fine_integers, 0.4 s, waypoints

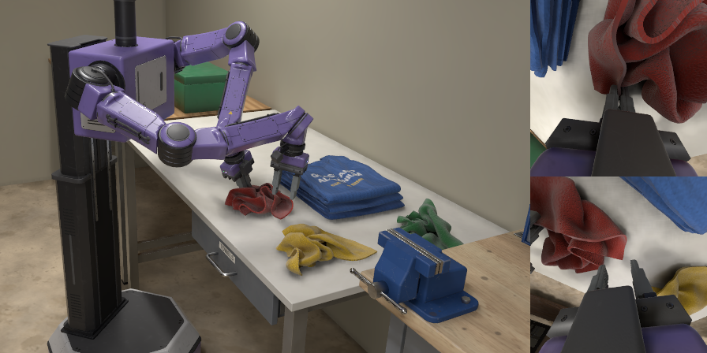R 571 -68 881, -10 0 -99, 99 -5 -10, 43. L 421 40 827, 18 39 -90, -37 -82 -43, 7. Base. Camera 930 -1586 1546, -25 90 -37, 96 28 5
57092,-6848,88054,-22242,-21189,1175,4258,42130,4046,82699,-26388,5687,-1365,749,0,0,0

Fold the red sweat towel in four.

56593,-6210,84227,-24424,-18589,937,3958,42120,4021,82689,-26396,5595,-1366,820,-2,0,-3
